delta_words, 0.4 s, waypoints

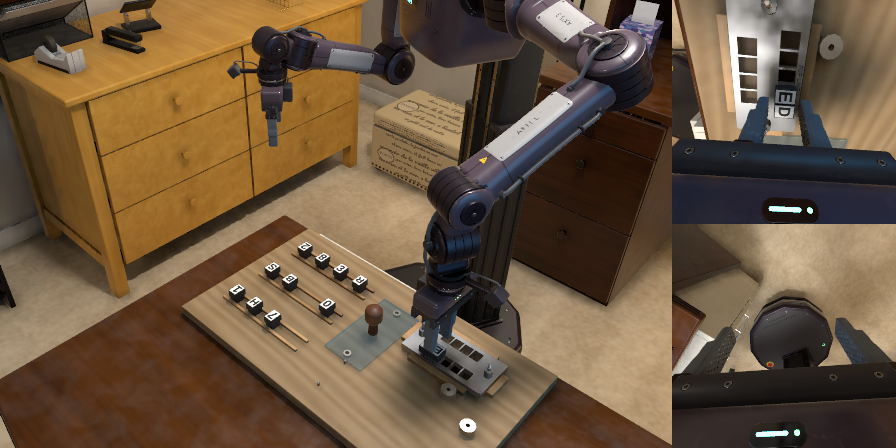R -140 764 1404, 0 100 0, -1 0 100, 110. L 178 817 780, -1 100 0, -69 0 -73, 33. Base. Camera 1656, 0 60 80, 100 -1 0

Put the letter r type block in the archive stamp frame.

R right 0 tipaway 0 L left 48 up 36 away 67 tipaway 0 open 4 B500500500
